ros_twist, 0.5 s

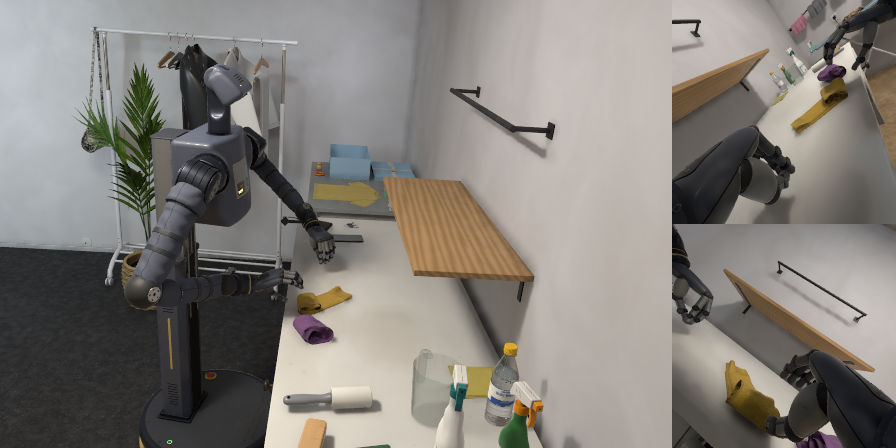R 309 -75 179, 67 35 -66, 59 30 75, 55, tips 15 12 125, 21 82 125, 4 82 125, -13 82 122, -28 84 109. L 350 240 156, 26 -29 -92, -63 68 -39, 0, tips 10 -42 121, 21 -48 125, 4 -51 126, -13 -51 122, -27 -53 109. Base. Camera 683 -1699 1042, -14 93 -35, 98 17 6

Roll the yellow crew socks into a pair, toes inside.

right_twist: {linear: {x: 0.012, y: 0.033, z: -0.038}, angular: {x: -0.01, y: -0.01, z: -0.20}}
right_gripper: {position: 0.056}
right_thumb: {thumb_x: 0.000, thumb_y: 0.000, thumb_z: 0.000}
right_index: {index_x: 0.000, index_y: 0.000, index_z: 0.000}
right_middle: {middle_x: 0.000, middle_y: 0.000, middle_z: 0.000}
right_ring: {ring_x: 0.000, ring_y: 0.000, ring_z: 0.000}
right_little: {little_x: 0.000, little_y: 0.000, little_z: 0.000}
left_twist: {linear: {x: 0.000, y: 0.000, z: 0.000}, angular: {x: 0.00, y: 0.00, z: 0.00}}
left_gripper: {position: 0.000}
left_thumb: {thumb_x: 0.000, thumb_y: 0.000, thumb_z: 0.000}
left_index: {index_x: 0.000, index_y: 0.000, index_z: 0.000}
left_middle: {middle_x: 0.000, middle_y: 0.000, middle_z: 0.000}
left_ring: {ring_x: 0.000, ring_y: 0.000, ring_z: 0.000}
left_little: {little_x: 0.000, little_y: 0.000, little_z: 0.000}
cmd_vel: {linear: {x: 0.000, y: 0.000}, angular: {z: 0.000}}
